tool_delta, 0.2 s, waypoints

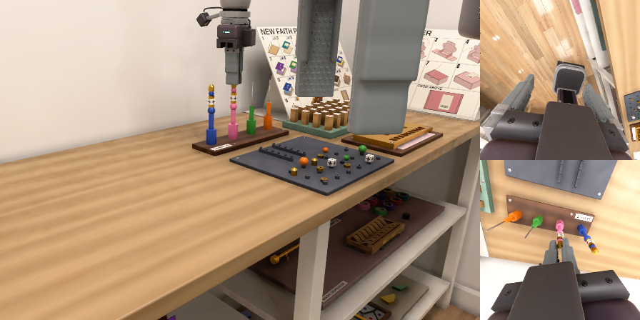R -10 154 1011, 0 100 0, -36 0 -93, 12. L 66 49 273, 0 100 0, -15 0 99, 94. Base. Camera 303, 1 33 94, 100 -3 0

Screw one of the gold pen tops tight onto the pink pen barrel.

R500501501500500500510 L500500500500500500500 B500500500
